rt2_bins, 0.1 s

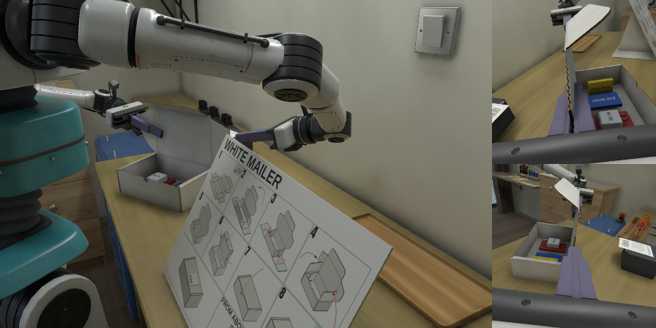R 506 -202 174, 0 96 -26, 100 0 0, 0. L 505 86 144, -1 -97 -26, -100 0 0, 2. Base. Camera -289 -738 494, 77 51 -38, 54 -84 -3

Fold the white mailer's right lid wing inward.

0 129 141 123 128 128 128 255 128 128 128 128 128 128 255 128 128 128
